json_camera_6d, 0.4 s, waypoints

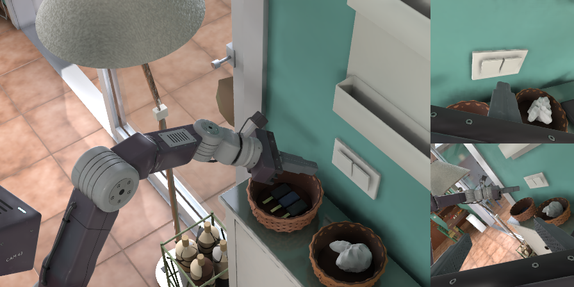R 161 325 1040, -14 -55 83, 93 22 30, 110. L 205 53 1424, 88 23 42, 13 74 -66, 0. Camera 2360, -4 -66 -75
{"right": {"position": [0.161, 0.325, 1.040], "rotation": [0.345, -0.809, -0.476, 0.928, 0.219, 0.301], "gripper": 0.110}, "left": {"position": [0.205, 0.053, 1.424], "rotation": [0.461, -0.637, -0.618, 0.130, 0.737, -0.663], "gripper": 0.000}}

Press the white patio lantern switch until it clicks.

{"right": {"position": [0.160, 0.325, 1.039], "rotation": [0.344, -0.809, -0.477, 0.929, 0.217, 0.301], "gripper": 0.110}, "left": {"position": [0.210, 0.053, 1.428], "rotation": [0.459, -0.638, -0.618, 0.138, 0.739, -0.660], "gripper": 0.000}}
